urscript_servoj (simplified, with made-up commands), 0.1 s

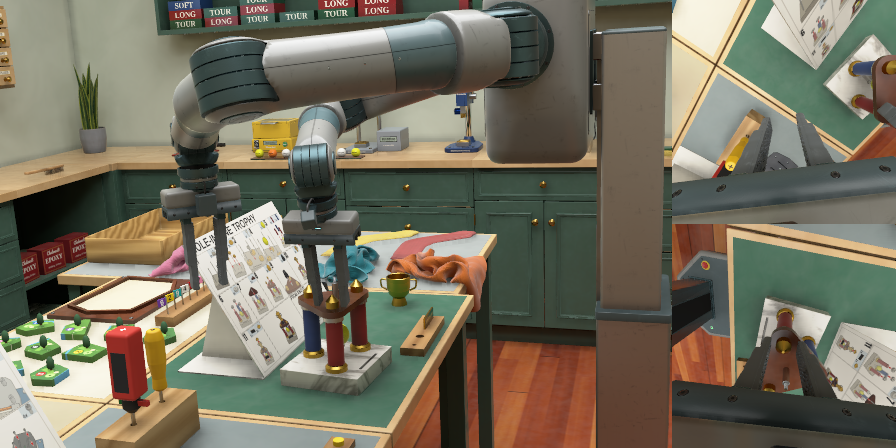R joints 76 -16 -105 88 -101 90 -165, 400 184 175, 0 -20 -98, 100 2 0, 40. L joints 89 50 -106 105 85 -74 9, 583 300 237, 0 0 -100, -73 -69 0, 39. Torso joints 874. Base. Camera -126 1547 642, 34 -91 -22, -94 -34 -6
right: servoj([1.3198, -0.2773, -1.8249, 1.5339, -1.7602, 1.5768, -2.8765])
right: rq_move(176)
left: servoj([1.5518, 0.8693, -1.8496, 1.8319, 1.4763, -1.2901, 0.1639])
left: rq_move(178)
set_torso([0.874])
set_base([0.000, 0.000, 0.0000])

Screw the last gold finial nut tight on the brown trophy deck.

right: servoj([1.3140, -0.2236, -1.8108, 1.6051, -1.7988, 1.5192, -2.8646])
left: servoj([1.5518, 0.8681, -1.8496, 1.8314, 1.4765, -1.2904, 0.1644])
set_base([0.000, 0.000, -0.0002])
